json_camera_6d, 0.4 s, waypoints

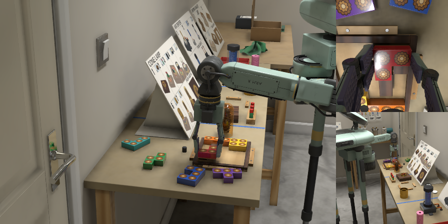R 121 109 1496, 0 94 35, -98 -8 20, 54. Base. Camera 680, 0 -94 -35
{"arm": {"position": [0.121, 0.109, 1.496], "rotation": [-0.215, 0.342, -0.915, -0.977, -0.078, 0.200], "gripper": 0.054}, "base": [0.000, 0.000, 0.000]}

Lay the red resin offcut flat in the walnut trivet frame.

{"arm": {"position": [0.120, 0.120, 1.502], "rotation": [-0.204, 0.347, -0.916, -0.979, -0.074, 0.190], "gripper": 0.045}, "base": [0.001, 0.000, 0.000]}
